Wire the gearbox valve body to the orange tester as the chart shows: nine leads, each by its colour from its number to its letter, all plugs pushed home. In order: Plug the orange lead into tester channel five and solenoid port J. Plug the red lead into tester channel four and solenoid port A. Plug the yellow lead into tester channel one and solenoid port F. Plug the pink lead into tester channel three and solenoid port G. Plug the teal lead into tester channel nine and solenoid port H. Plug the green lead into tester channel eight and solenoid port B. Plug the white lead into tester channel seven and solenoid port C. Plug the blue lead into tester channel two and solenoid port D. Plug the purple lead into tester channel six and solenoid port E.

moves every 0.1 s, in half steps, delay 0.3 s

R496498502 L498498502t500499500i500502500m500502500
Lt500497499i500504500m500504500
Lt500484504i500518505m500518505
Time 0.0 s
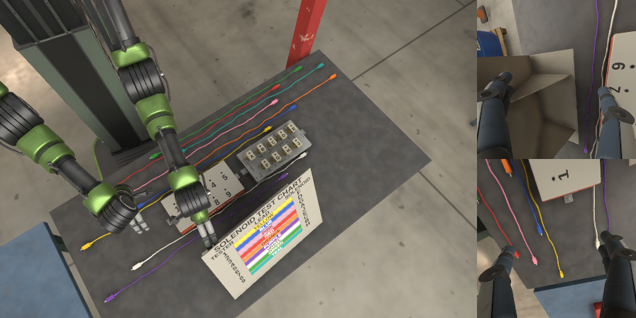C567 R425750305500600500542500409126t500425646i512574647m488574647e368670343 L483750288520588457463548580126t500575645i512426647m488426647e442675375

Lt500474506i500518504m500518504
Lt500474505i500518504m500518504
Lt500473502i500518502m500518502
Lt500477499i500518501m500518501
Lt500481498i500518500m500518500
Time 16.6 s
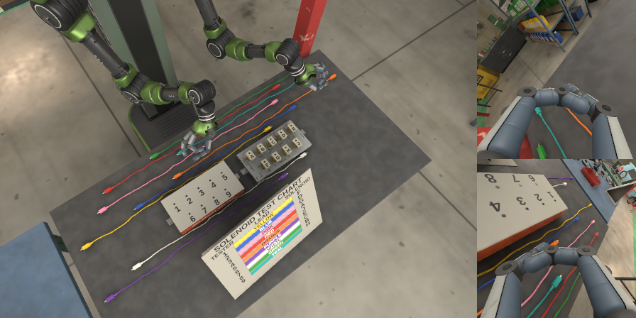C567 R463765357452554431419442511001t500481646i512479598m488518647e406763430 L598764446586545525489563423000t500519646i512522598m488482646e489765490

R476548498478540488500 L524548548476458490500
R482550498478540488500 L518556540476458490500
R490548494480540490500 L512558526480464490500
R498542488484536490500 L508554516482470492500
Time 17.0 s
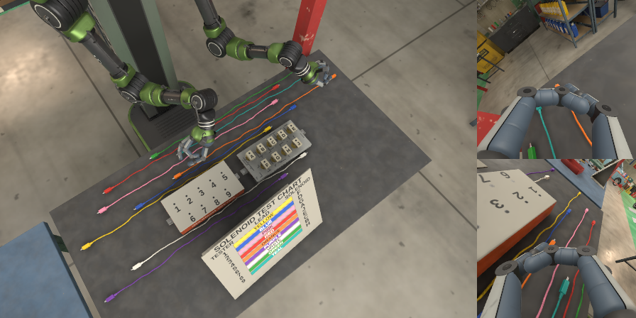C567 R458772356441550436421450534001t500481646i512479598m488518647e404764431 L603769455580545539512552416000t500519646i512522598m488482646e488765492

R504532486488528492500 L504540508486478494500
R504522488492520494500 L500528504490486496500
hold
hold
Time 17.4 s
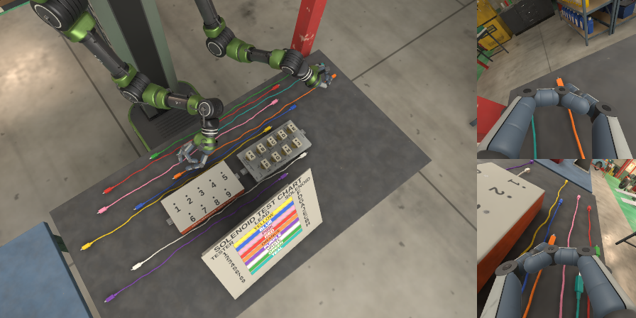C567 R457779355431547445428459555001t500481646i512479598m488518647e405764430 L606778460574546549531542415000t500519646i512522598m488482646e488766493

hold
hold
R490504494 L502502504500498500500
R482510488 L508506506
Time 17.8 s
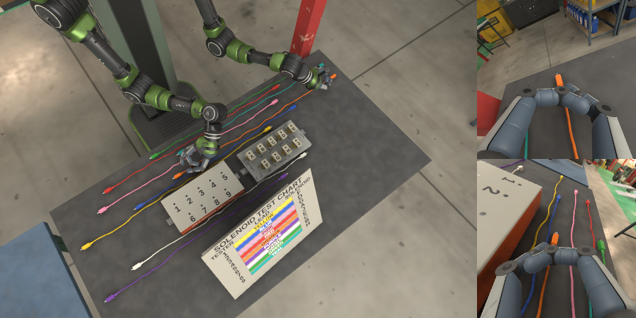C567 R458781354428547449431462561001t500481646i512479598m488518647e408762429 L606781460572547551535539415000t500519646i512522598m488482646e488766493

R468516478500502500500 L518514512
R460522472 L524520514
R460522474 L530524518
R466518478500502500500 L532524518
R478514488 L526522516
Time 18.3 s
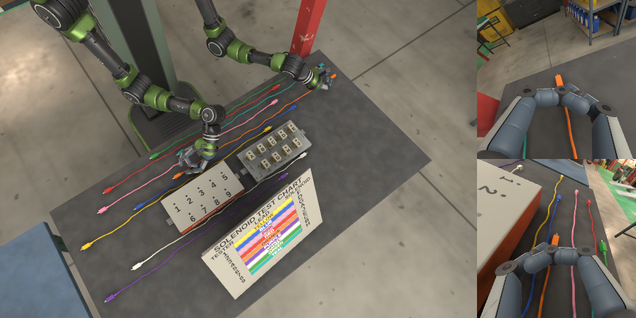C567 R456782352428547449431462561001t500481646i512479598m488518647e407763429 L607782461572547552536539415000t500519646i512522598m488482646e488765493

R486510496 L520516512
R490508504 L510510508
R488504510
R486500514 L498500502500498500500
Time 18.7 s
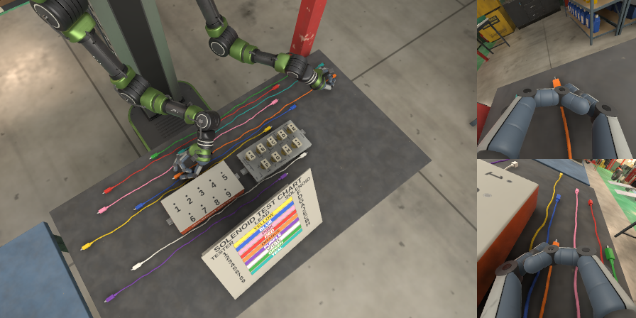C567 R451786348428547450432461562001t500481646i512479598m488518647e403764428 L612786464571547552536539415000t500519646i512522598m488482646e491765493

R486498516
R490500512 Lt500501501
Lt500502501
R498502502
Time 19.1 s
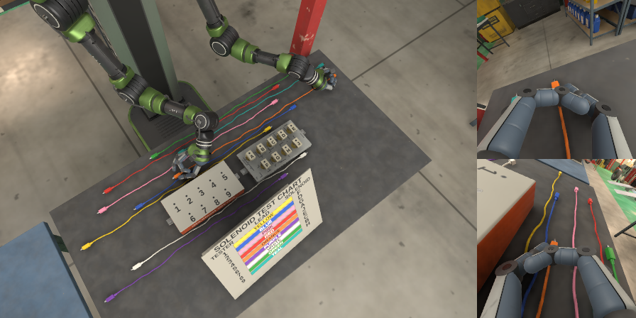C567 R449787349427547450432461562001t500481646i512479598m488518647e402765429 L613788465572547552536539415000t500519645i512522598m488482646e492764493

R500502498 Lt500503501
Lt500503500
R500502498
Lt500503500
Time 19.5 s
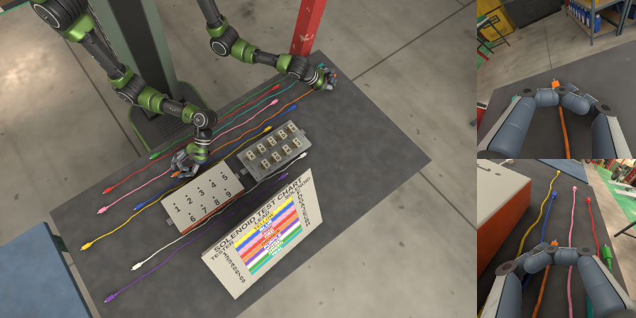C567 R448787350427547450432461562001t500481646i512479598m488518647e401765430 L613788465571547552537538415000t500519646i512522598m488482646e492764492

hold
Lt500503501
hold
Lm500516494
Lt500502501
Lt500490500m500516493
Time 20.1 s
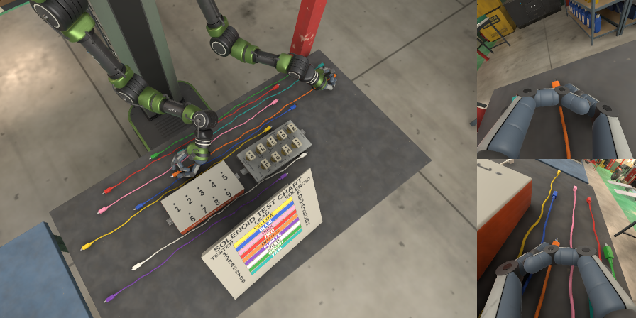C567 R448787350427547450432461562000t500482645i512479598m488518647e401765430 L613788465571547552537538415000t500519645i512522598m488482646e492764492

Lt500485497m500515492
Lm500514492
Lm500515491
hold
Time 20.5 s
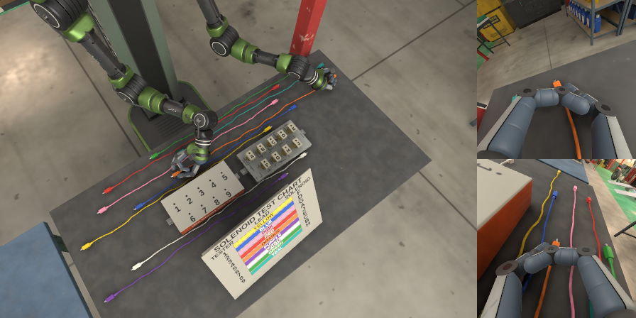C567 R448787350427547450432462562000t500482645i512479598m488518647e401765430 L613788465571547552537538415000t500517646i512522598m488495642e492764492

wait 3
R498502502
R498504502
hold
R498504502
hold
hold
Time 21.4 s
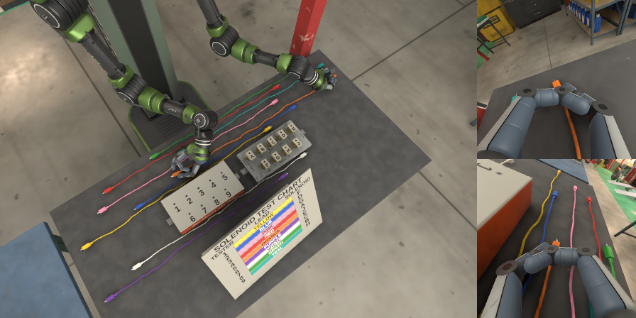C567 R448787350427547450432462562000t500482645i512479598m488518647e401765430 L613788465571547552537539415000t500515646i512522598m488495642e492764492

Rt500505500m500485495
Rm500484494
Rm500484493
Rt500503500m500485492
Rt500505500m500485492
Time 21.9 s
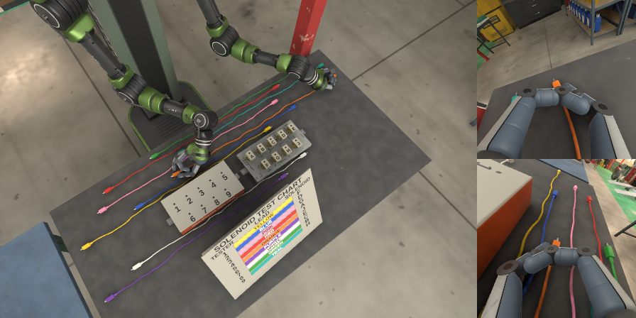C567 R448788350428547450432462562000t500485645i512479598m488511645e401765430 L613788465571547552537539415000t500515646i512522598m488495642e492764492

Rt500508499m500485492
Rt500511498
Rt500513496
Rt500515493
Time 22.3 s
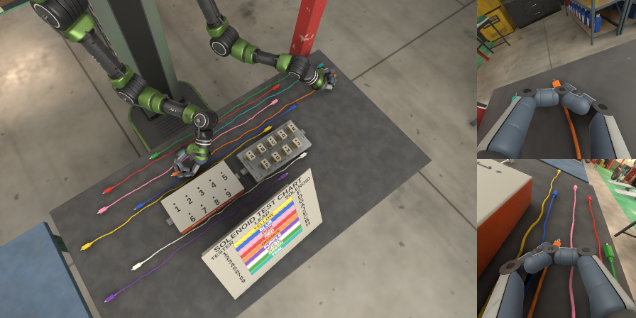C567 R449788350428547450432462562000t500485647i512479598m488506643e401765430 L613788465571547552537539415000t500515646i512522598m488495642e492764492

hold
hold
hold
hold
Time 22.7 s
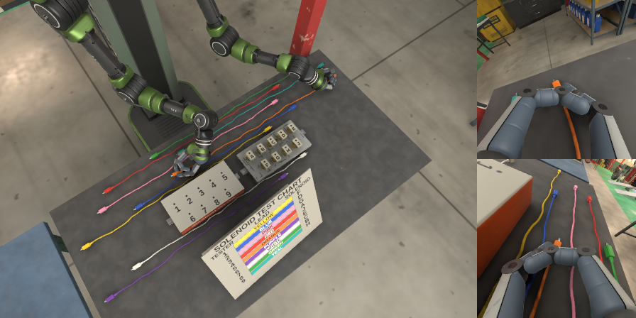C567 R449788350428547450432462562000t500487646i512479598m488508643e401765430 L613788465571547552537539415000t500515646i512522598m488495642e492764492

R498494502502498498500 L498490498498500502500
R498486504504498494500 L494480492496502506500
R498468506508494486500 L490458484490502512500
R500452508514492478500 L482440472484502518500
R504436506520490472500 L474422458478502524500
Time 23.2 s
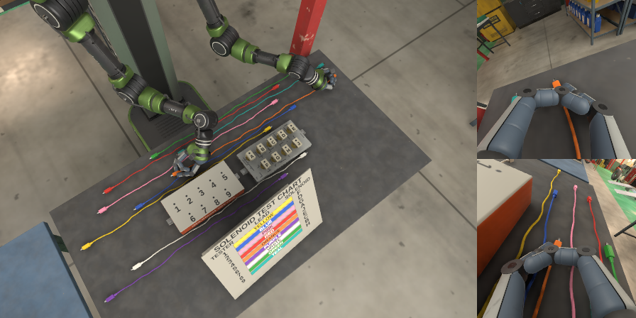C567 R448788350428547450432461562000t500488646i512479598m488508643e401765430 L613788465571547552537539415000t500515646i512522598m488495642e492764492

R510428504524490466500 L466414444476502530500
R522424496526492464500 L458412428472504534500
R532424490528492462500 L454416418472504538500
R542426484528492462500 L448422412470506538500
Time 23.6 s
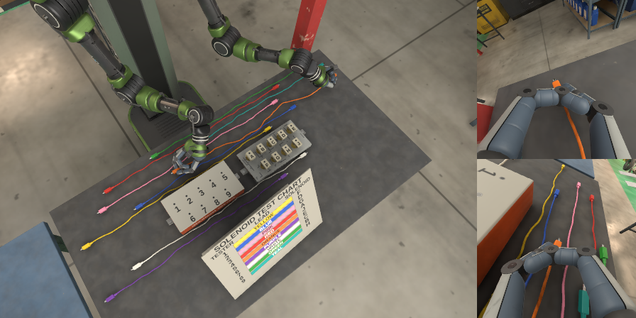C567 R449782351435557451426464557000t500488646i512479598m488508643e399766430 L611781461567556548533535412000t500515646i512522598m488495642e495763491

R546430484530492462500 L446428408470506538500
R550434484530494462500 L442434404470506538500
R550436484530494460500 L442438402470506540500
R554440484530494460500 L440444400470506540500
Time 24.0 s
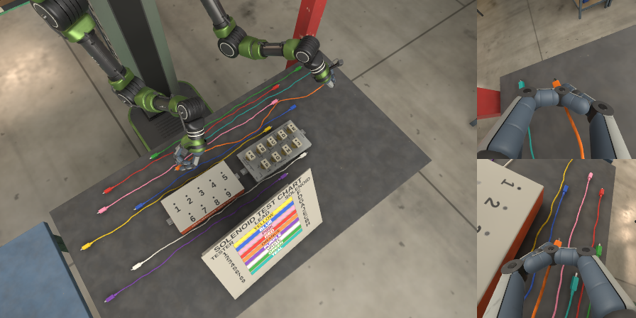C567 R454771351450576458417472548000t500488646i512479598m488508643e403763425 L605768448556575537525527407000t500515646i512522598m488495642e502758485

R554444486530492460500 L440448398470508540500
R556450486530492462500 L438452398470508540500
R558454486530492462500 L438456398470508540500
R560462486530494462500 L438460398470508538500
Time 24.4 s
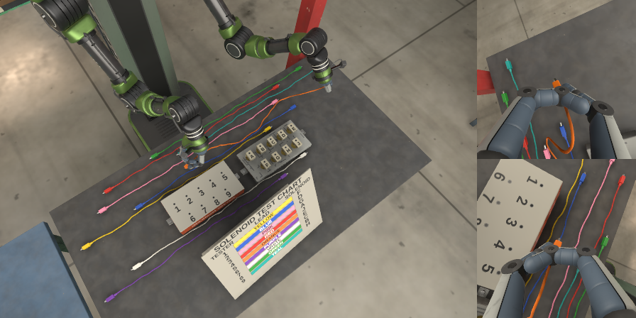C567 R463761348469590470411483542000t500488646i512479598m488508643e409758416 L596759433539589521517516403000t500515646i512522598m488495642e509751478

R562468486530494462500 L438466398470506540500
R560482488530492462500 L438474398470506540500
R558494488530492462500 L438484396470506540500
R552512488530492462500 L440498398470508540500
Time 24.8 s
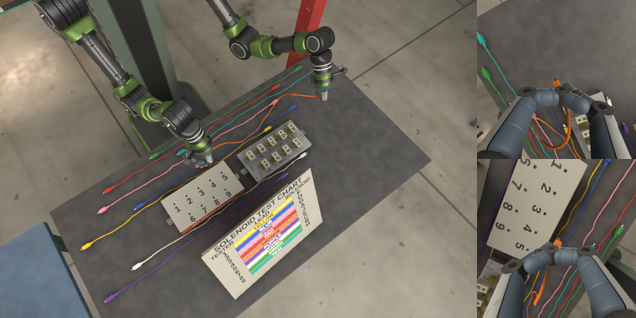C567 R473754346489598484407495536000t500488646i512479598m488508643e413752407 L586752416520598505511503401000t500515646i512522598m488495642e514745472

R546528488530494462500 L442514402470506538500
R536546490532494462500 L448536412470506540500
R526558494532494462500 L456556426470506540500
R514564494530496464500 L466572446472504536500
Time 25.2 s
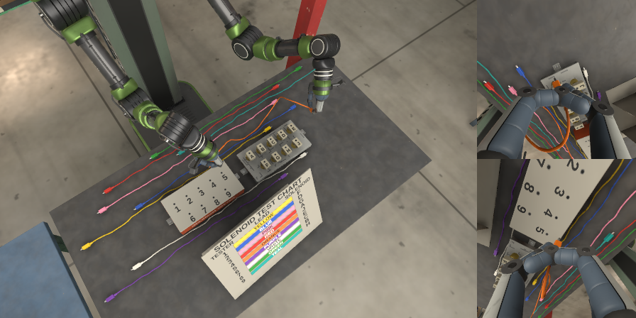C567 R483753345509600501406508532000t500488646i512479598m488508643e413749401 L576750399498599489508489401000t500515646i512522598m488495642e516740468

R506562496526496468500 L478578464476502532500
R500550498520498476500 L486568480482502524500
R498534500514498482500 L492548490486500516500
L496528496492500508500
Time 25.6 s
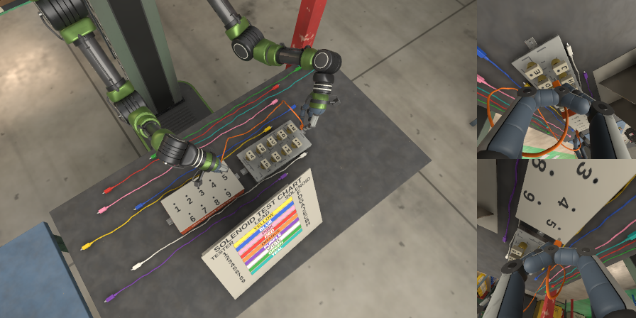C567 R489761344528594519408521532000t500488646i512479598m488508643e408750399 L568757385477594474508475403000t500515646i512522598m488495642e516740467

R496508502 L498512500496500504500
hold
L498500502
hold
